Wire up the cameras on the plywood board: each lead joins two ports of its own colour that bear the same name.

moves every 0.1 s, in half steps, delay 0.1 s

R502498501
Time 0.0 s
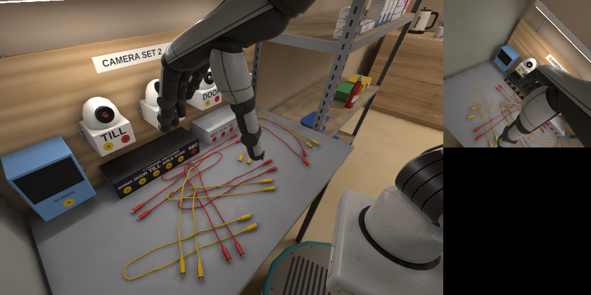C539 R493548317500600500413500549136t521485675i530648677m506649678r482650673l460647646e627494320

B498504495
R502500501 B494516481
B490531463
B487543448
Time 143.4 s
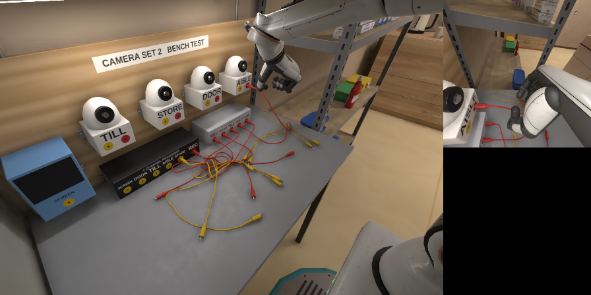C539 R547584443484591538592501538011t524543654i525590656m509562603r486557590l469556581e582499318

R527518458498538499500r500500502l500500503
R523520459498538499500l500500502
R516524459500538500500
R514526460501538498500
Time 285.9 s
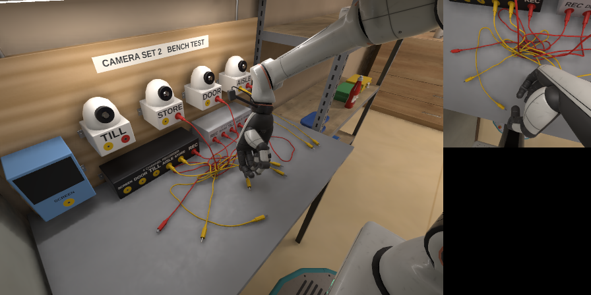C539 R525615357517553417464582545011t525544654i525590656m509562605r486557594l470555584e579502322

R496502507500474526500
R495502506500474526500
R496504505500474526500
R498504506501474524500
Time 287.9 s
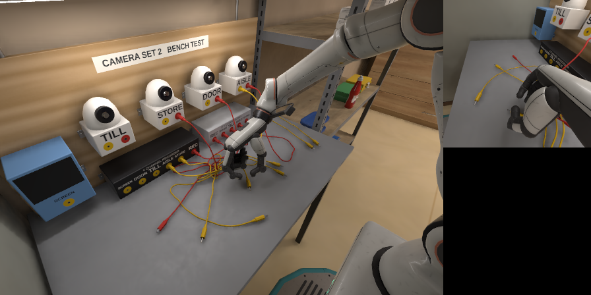C539 R519627366513589456403503477011t525544654i525590656m509562605r486557594l470555584e579507333

hold
R501498498500500500500
hold
R503500500
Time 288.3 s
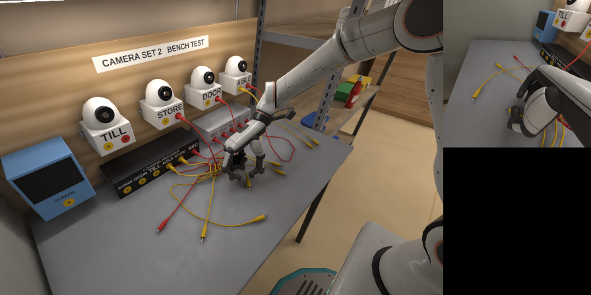C539 R518628367511590458403500475011t525544654i525590656m509562605r486557594l470555584e578509335

R513514503506504502500
R521528509510508503500
R515528507
R506524502
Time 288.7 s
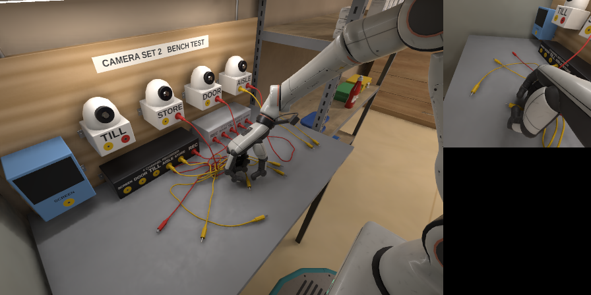C539 R521633369508592461402500479011t525544654i525590656m509562605r486557594l470555584e579508335

R501520498
R501516498
R501508498
hold
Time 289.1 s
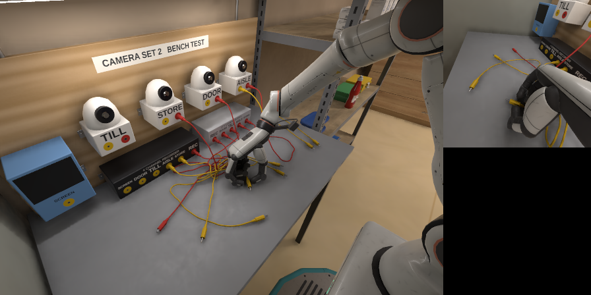C539 R521637369508592461402500479011t525544654i525590656m509562605r486557594l470555584e579510337

hold
R501502498
R501504498i500499501
Rt499499501l500501501
hold
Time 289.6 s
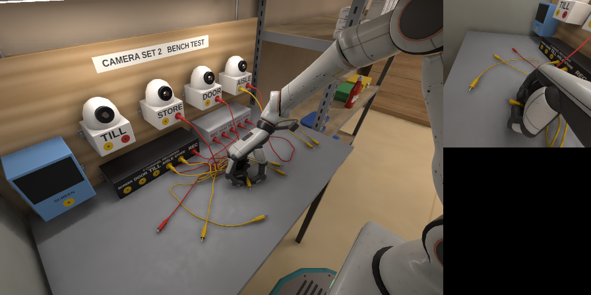C539 R521637369508592461402500479011t525544654i525590656m509562605r486557594l470555584e579510337

hold
hold
Rt499504500i500496500
Ri500495500
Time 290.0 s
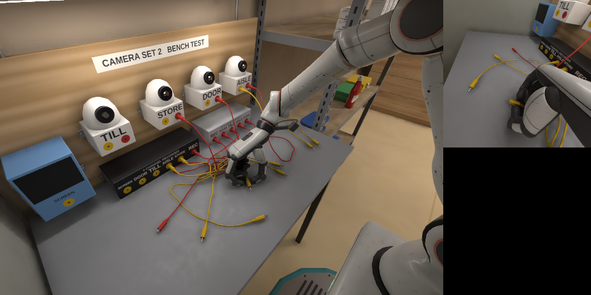C539 R521637369508592461402500479011t525544654i525589656m509562605r486557594l470556585e579510337

Ri500495500l500499499
Rt500503500i501495500
R501504498i501496500
Rt499503500i500496500
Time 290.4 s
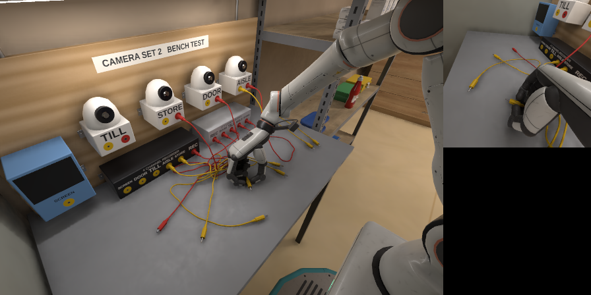C539 R521637369508592461402500479005t525547654i525584656m509562605r486557594l469555585e579510337

Rt499503501i500496501
Rt499503501i500496501
Rt499502499i500498499
Rt501513494i503487493m500500497r500500497l501501498
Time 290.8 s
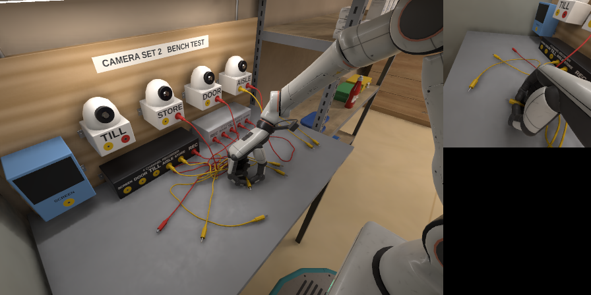C539 R521637369508592461402500479000t525549654i526580657m509562605r486557594l469555584e579510337

Rt502523489i504479487m500500495r500500496l501501496
Rt503526486i505476484r500500496
Rm500500495r500500496l501501496
Rm500500496r500500496l501501497
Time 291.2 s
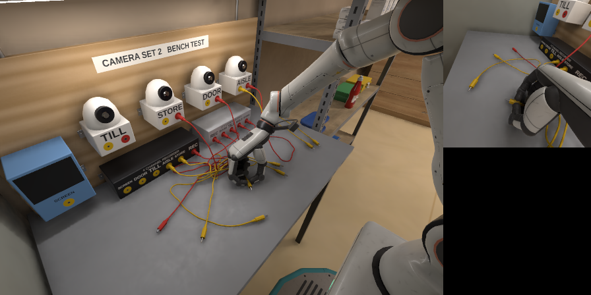C539 R521637369508592461402500479000t525551654i527577656m509562600r486557590l470556581e579510337

Ri505477485m500500496r500501496l501501497
Rm500500496r500501496l500501497
Rm500500496r500501496l500501497
R500498497502500501500m500500496r500501496l500501497
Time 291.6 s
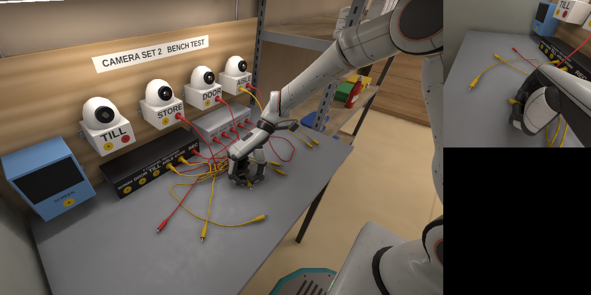C539 R521637369508592461402500479000t525552653i526577656m509562596r486558585l470557577e579510337

R498488496m500501497l500501497
R496474492504502501500t503525487m500501497r499501497
R490462487510510500500t503521490i504480489m500501497r499502497l500501498
R481458479513520500500t502517492i503484491m500501497r500501497l500501498
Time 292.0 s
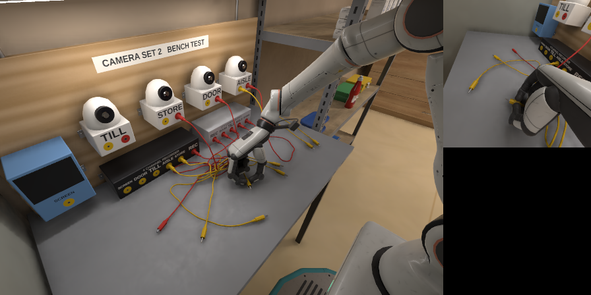C539 R520635368508593463402500479000t525552654i526577656m509563590r486559581l469559573e579508335

R472462472513528500500t502516493i503485492m500502498r500502498
R467468468511534499500t502519490i502483489m500501500
R468474466510536500500t503522488i501480487r499502500l500500501
R468478466509536502500t504524487i503478486
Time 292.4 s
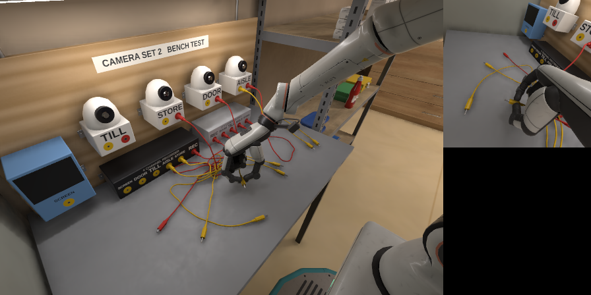C539 R514627363502596471400502499000t524552655i528577656m509565587r486561578l469560571e584500320

R467482468509536502500t504526485i505476484m500500501r500500501
R467486468507536501500
R468488469506536502500t505526485
R468490469505538504500
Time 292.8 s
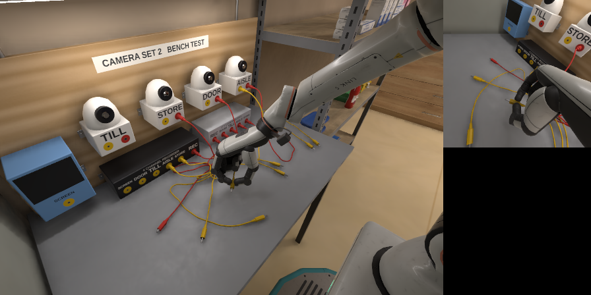C539 R507624358495597476403501523000t524552654i527577656m509564588r486561579l468560572e589495305

R468492469505538504500
R468494469503536503500
R467494471502536504500
R467496471502536504500
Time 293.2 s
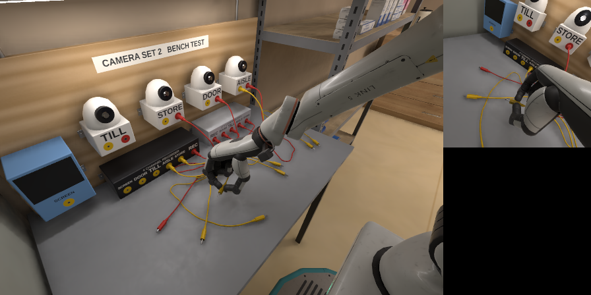C539 R498622351487597481415499553000t524552654i527577656m509564589r486561579l468560572e593493296

R467498471502536504500
R463496470501536506500
R463498470501536506500
R463498472502538504500
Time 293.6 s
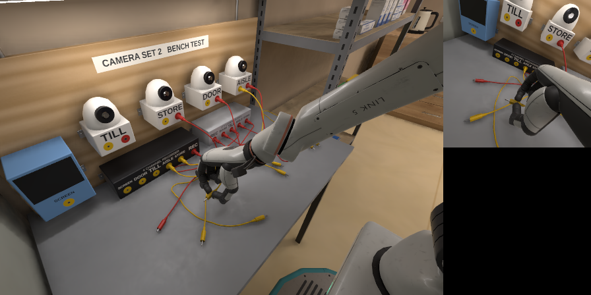C539 R490622345479597486433496574000t524552654i527577657m509564589r486561579l468560572e594492293

R461500476502536504500
R460502480502536504500
R457506486502536504500
R465506489503530503500
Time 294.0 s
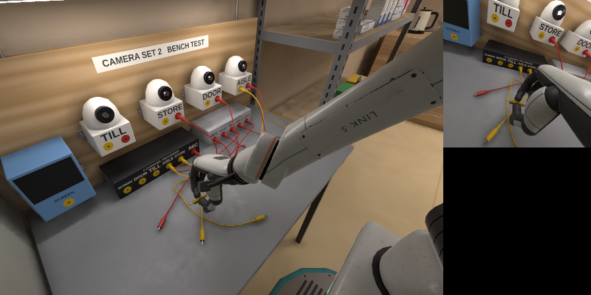C539 R482622341473596494457494590000t524552654i527577657m509564589r486561579l468560572e589493292

R481502495502516501500
hold
R498500499500500500500
R498500499
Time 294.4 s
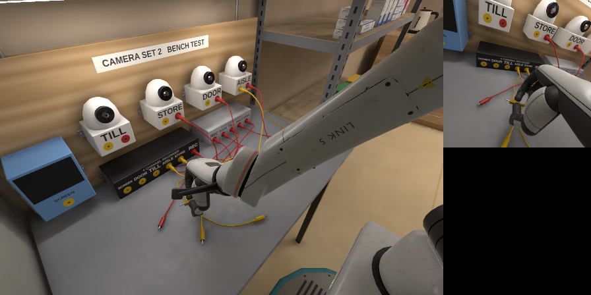C539 R477623340471596499470492595000t524552654i527577657m509564589r486561579l468560572e583494293

hold
hold
hold
hold
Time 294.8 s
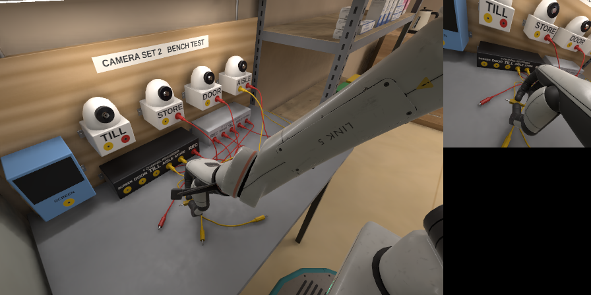C539 R477623340471596499470492595000t524552654i527577657m509564589r486561579l468560572e582494293

R488502505502516501500
R476506514503532503500
R472510516505538504500
R475510518505538504500
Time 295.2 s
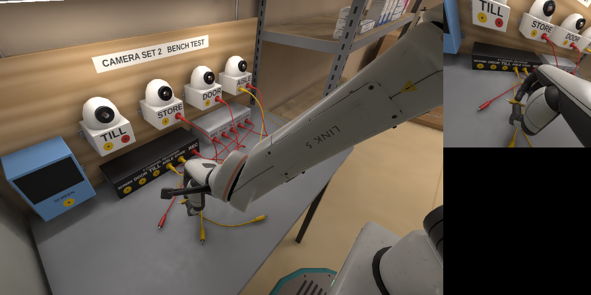C539 R475623341470596501478492597000t524552654i527577657m509564589r486561579l468560572e577495293

R477508522506538502500
R480508525507536504500
R478510523507536504500
R478510526507538504500
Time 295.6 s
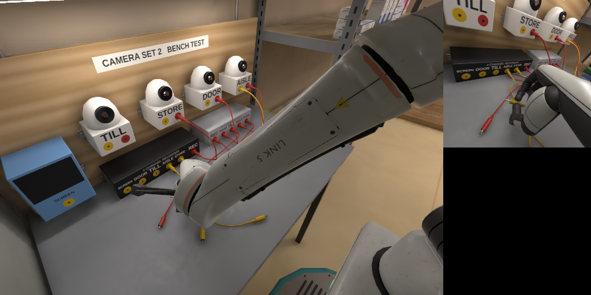C539 R470626346470595513506488599000t524552654i527577657m509564589r486561579l468560572e564500294

R478510526509538505500
R477510525509536505500
R476510527509536505500
R474512528509536505500
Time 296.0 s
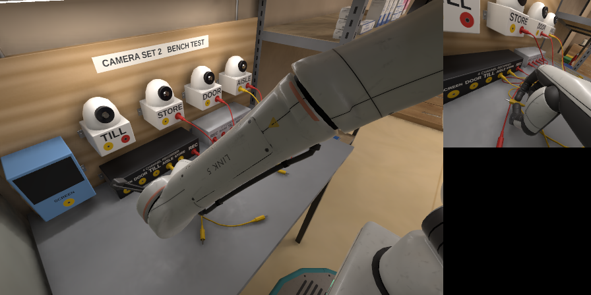C539 R464628353473592528537483592000t524552654i527577657m509564589r486561579l468560572e551508294

R473512530509536508500
R471512533509534508500
R467514537508532509500
R465516536505526509500
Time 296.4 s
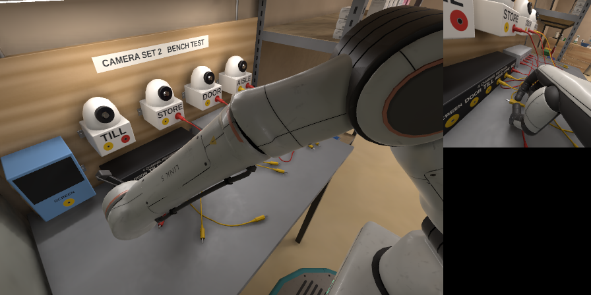C539 R458631361478589540561480577000t524552654i527577657m509564589r486561579l468560572e537520296

R479510522505514507500
hold
hold
R503496500t505524487i504478486
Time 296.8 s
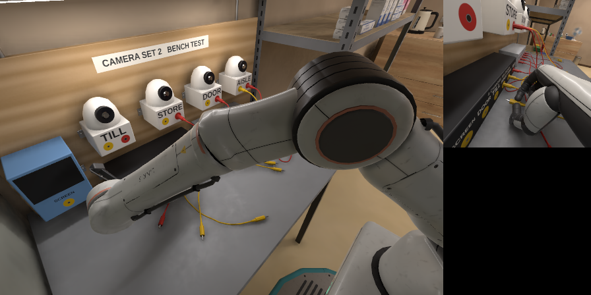C539 R453634366480587546571481568000t524552654i527577657m509564589r486561579l468560572e530528299

Rt506526485i505476484
hold
hold
hold
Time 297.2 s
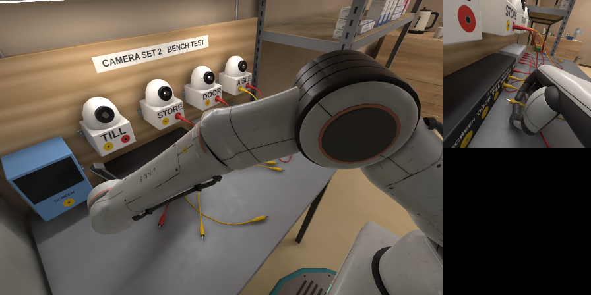C539 R453633366479587546570481568000t524552654i526577656m509564589r486561579l468560572e531528298

hold
hold
hold
R494496508495504496500
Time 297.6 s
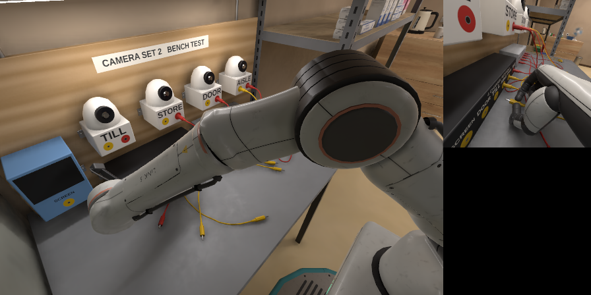C539 R453633366479587546570481568000t524552654i526577656m509564589r486561579l468560572e531528298

R486494514491508492500
R482494519491510492500
R485494516491508492500
R489496514t505524486i505478486
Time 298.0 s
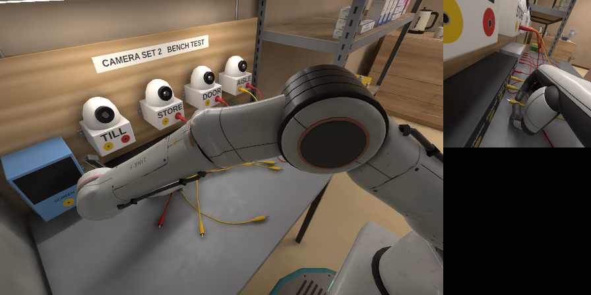C539 R451633369486590541573481566000t524552654i526577656m509564589r486561579l468560572e528532301

R490498512t505520489i504481489m500500499r499501499l501500499
R492498509t504516492i503485492m500501497r499502498l500501498
R495498506t504512494i502489494m500501498l500500499
R497498503t504514493i503488493m499500500r500500499
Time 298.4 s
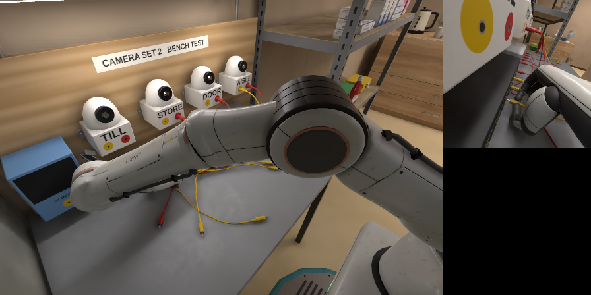C539 R448633371488591540573481565000t524552655i526578657m509565587r485562578l468561570e526536303

R499498502t504516491i503485491m500499502r500499501l501499501
Rt504519490i503483489
Rt505521489i504480488
Rt505524487i504478486m500500501l501500501
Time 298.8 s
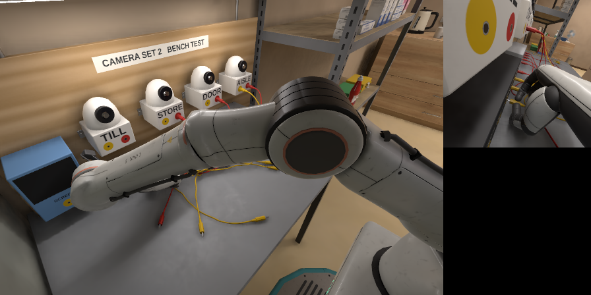C539 R448633372488591540573481565000t524552654i526578657m509564588r485561578l468560571e526536303

Rt505526485i505476484
R497496500502502501500
R493494499503504503500
R492496504503502505500
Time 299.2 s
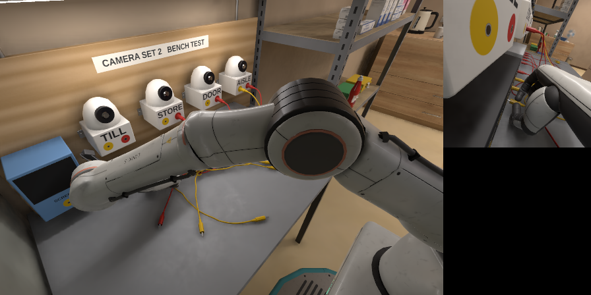C539 R448633372488591541574481565000t524552655i526578657m509564589r485561579l468560572e525537303

R491498505505498507500
R488496508
R482492509498504499500
R484492510t505525485i506475483
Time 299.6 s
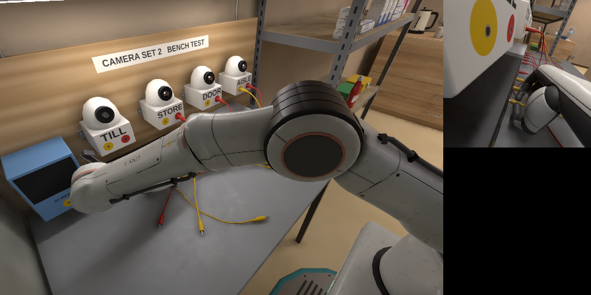C539 R446632373486589542575481564000t524553654i526578657m509564589r485561579l468560572e525537303

R489498507503498503500
R492498506
R493498505502496504500
hold
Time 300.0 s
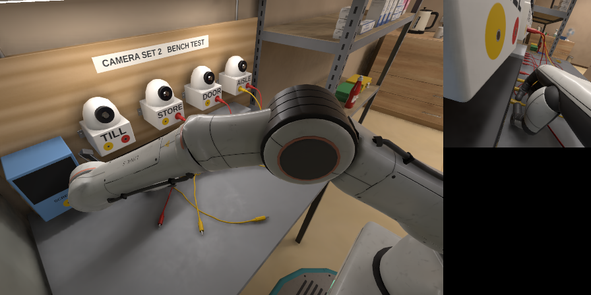C539 R446632373486589543575481564000t522554654i526579657m509564589r485561579l468560572e524539303

hold
Rt505523487i505475484
R496498502t503511494i503487493
R500498500t500499500i500499500
Ri499501500
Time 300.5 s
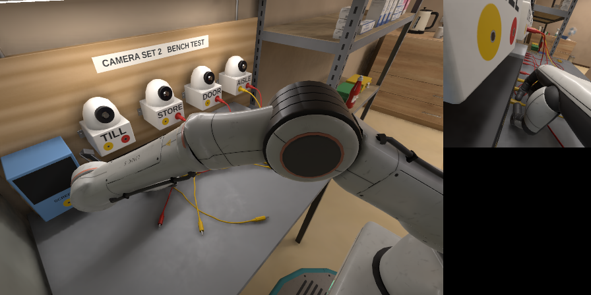C539 R446632373485589543574482565000t523553654i527579657m509564589r485561579l468560572e525537303

R501496498t500498500i499502500
R511488486500496497500t500498500
R522476474499490494500t500496500i500502500
R533470465498480493500t501491500i499509499m500498507r500499502l500499502
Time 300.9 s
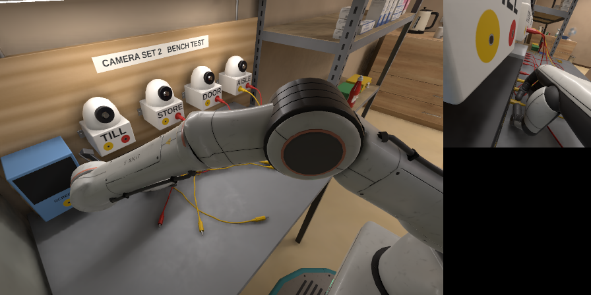C539 R446631372485589543573481566000t523551654i525582658m509564589r485561579l468560572e526536302

R540472463495470491500t501487502i499514499m500499508r500497509l501497507
R543478466495464491500t501491501i499510499m500500508r500498506l501498505
R542482467495464491500m499500508r500498509l501498507
R541484469495466491500m499499507r500498507l500500504
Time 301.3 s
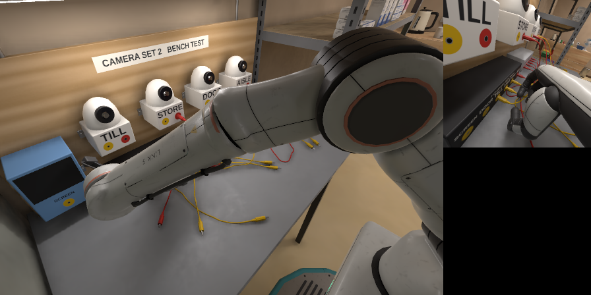C539 R454626364481591537556479580018t524539655i524594656m509563597r486559586l469557577e537520298

R541486472494466492500m500499505r500498505l500501504
R542488475494464492500r500500503l501500502
R540488476494464495500m500500502
R539490478494464495500l501499501
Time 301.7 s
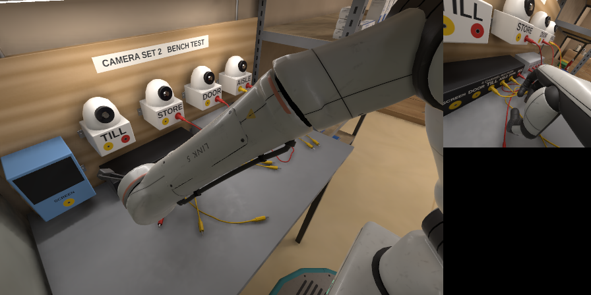C539 R462624357478594528531480593019t524538655i524595656m509562604r486557593l469557583e551508295

R541490479494464495500l501499501
R542490480494466495500
R542492480494464495500l501499501
R541492485494464495500
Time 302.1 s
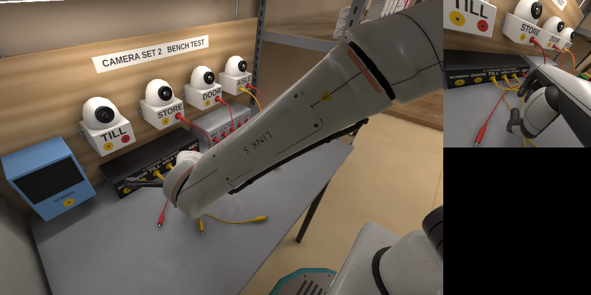C539 R470622352476595517503483598019t524538655i524595656m509562606r486557594l470556584e566500294

R543492486495464496500
R543492486495464496500
R543492489495466496500
R545492493495464496500
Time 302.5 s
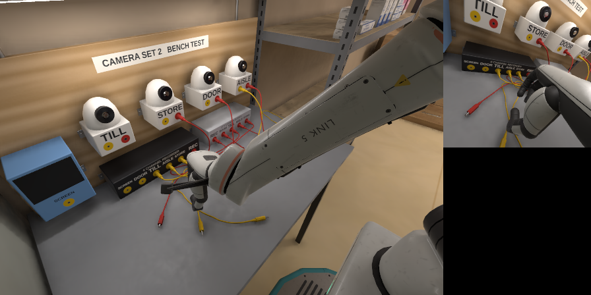C539 R478621348476597509478486597019t524538655i524595656m509562606r486557594l470555584e581495293

R548492495497464497500
R549492496497464497500
R550494499497464497500
R549494504500464497500
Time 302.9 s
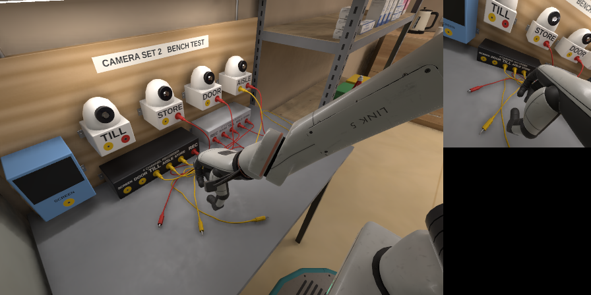C539 R487620346478597500452489587019t524538655i524595656m509562606r486557594l470555584e594492291

R551494508500464497500
R552494512498464496500
R550496515499464494500
R549498519499464494500
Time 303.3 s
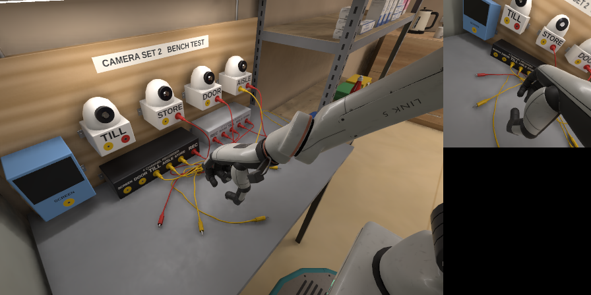C539 R500618346482598493427491568019t524538655i524595656m509562606r486557594l470555584e603492287

R548500524498464493500
R546500530498464493500
R542500531496464492500
R539500534495464493500
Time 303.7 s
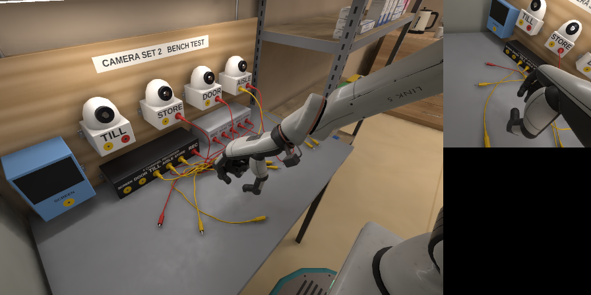C539 R510618350488599490412494547019t524538655i524595656m509562606r486557594l470555584e602492287

R536502538494464492500
R534502538492464494500
R530502540492464494500
R525502542492464494500
